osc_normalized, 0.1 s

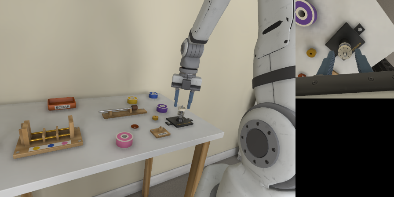R 327 -344 82, 0 0 -100, -95 -30 0, 42. Base. Camera 150 290 324, 45 -83 -34, -86 -50 9

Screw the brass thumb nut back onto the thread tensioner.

[0.038, 0.018, 0.044, 0.000, -0.001, 0.028, 0.23, 0.000, 0.000, 0.000]
